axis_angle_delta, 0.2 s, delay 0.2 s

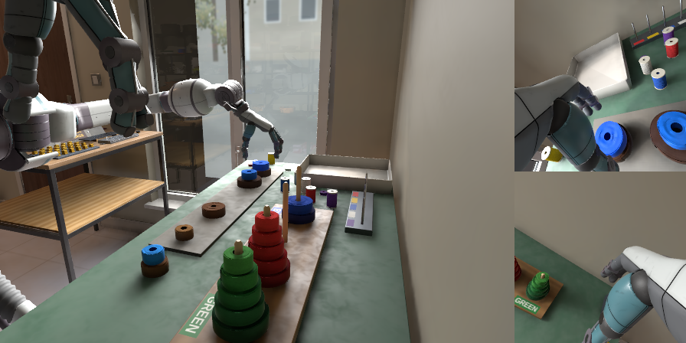R 785 -230 1214, 0 0 -100, 100 0 0, 119, tips 21 -14 152, 30 130 154, 6 130 155. L 654 692 944, 0 0 -100, -94 -34 0, 97, tips 21 1 153, 30 -117 155, 6 -117 155. Base. Camera 1054 -468 1246, -32 90 -29, 94 33 -1

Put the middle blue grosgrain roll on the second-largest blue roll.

right position: 0.0 0.0 0.0; thumb: 0.0 0.0 0.0
left position: 0.1 -0.3 -1.3; rotation: 0.94 0.32 0.10 0.2; gripper: 9.1; thumb: 0.0 -0.5 0.0; index: 0.0 0.4 0.0; middle: 0.0 0.5 0.0
base: 0.0 0.0 0.0
